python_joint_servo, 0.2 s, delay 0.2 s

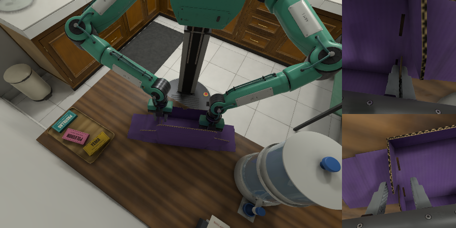R joints 73 36 -100 102 62 -71 72, 564 -139 70, 16 1 -99, -2 100 0, 40. L joints 82 26 -119 96 50 -55 89, 615 105 38, 39 -2 -92, 3 100 -1, 2. Torso joints 766. Base. Camera 910 -56 806, -46 -4 -89, -14 99 3
right.servo_j([1.278, 0.623, -1.748, 1.788, 1.090, -1.234, 1.260])
right.gripper.move(0.040)
left.servo_j([1.429, 0.455, -2.071, 1.681, 0.881, -0.964, 1.549])
left.gripper.move(0.002)
torso.move(0.766)
base.move(0.000, 0.000, 0.000)

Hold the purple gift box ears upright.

right.servo_j([1.236, 0.649, -1.779, 1.868, 0.756, -1.178, 1.430])
right.gripper.move(0.044)
left.servo_j([1.426, 0.455, -2.071, 1.681, 0.873, -0.962, 1.554])
left.gripper.move(0.001)
